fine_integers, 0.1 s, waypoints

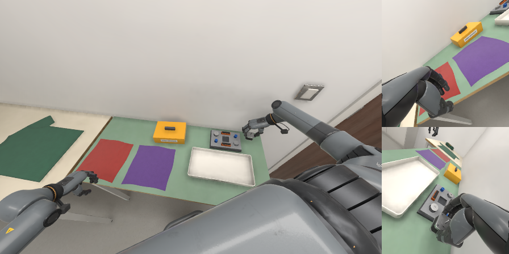R 412 -538 103, -1 -1 -100, 58 81 -2, 36, tips 17 21 123, 26 74 124, 6 74 124, -13 42 57. L 427 333 132, 0 0 -100, -90 43 0, 24, tips 17 -26 123, 25 -67 124, 6 -67 124, -13 -41 66. Base. Camera 118 -28 740, 59 -23 -77, -36 -93 0
41157,-53825,10268,-9553,-29901,244,3608,1664,2123,12298,2599,7379,12421,560,7382,12399,-1347,4203,5706,42701,33270,13171,-16808,26520,68,2429,1707,-2625,12310,2537,-6728,12427,560,-6680,12434,-1315,-4070,6646,0,0,0

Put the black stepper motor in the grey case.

44766,-47416,10732,-9842,-29779,150,2136,1986,4916,11477,2505,5933,12111,560,6030,11983,-1337,4208,5697,42859,33290,13088,-16921,26480,80,2485,1713,-2602,12313,2535,-6734,12425,560,-6679,12434,-1339,-4053,6490,3,-1,12
